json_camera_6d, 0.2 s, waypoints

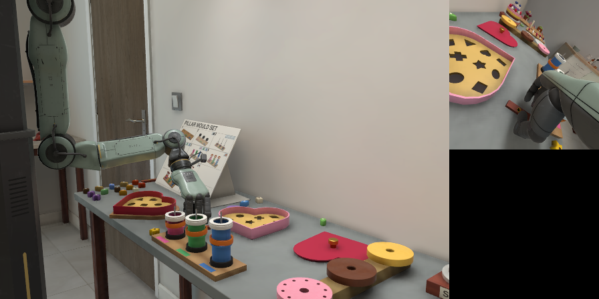R -81 221 1253, 1 99 17, 48 14 -87, 14, tips 22 33 129, 23 80 130, 8 53 89, -13 48 80. Base. Camera 1262, -1 -98 -17
{"arm": {"position": [-0.081, 0.221, 1.253], "rotation": [0.880, -0.092, 0.467, 0.475, 0.143, -0.868], "gripper": 0.014, "thumb": [0.022, 0.033, 0.129], "index": [0.023, 0.080, 0.130], "middle": [0.008, 0.053, 0.089], "ring": [-0.013, 0.048, 0.080]}, "base": [0.000, 0.000, 0.000]}

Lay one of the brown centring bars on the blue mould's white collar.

{"arm": {"position": [-0.081, 0.224, 1.254], "rotation": [0.879, -0.093, 0.468, 0.477, 0.146, -0.867], "gripper": 0.014, "thumb": [0.022, 0.033, 0.128], "index": [0.023, 0.079, 0.130], "middle": [0.007, 0.053, 0.090], "ring": [-0.013, 0.048, 0.080]}, "base": [0.000, 0.000, 0.000]}
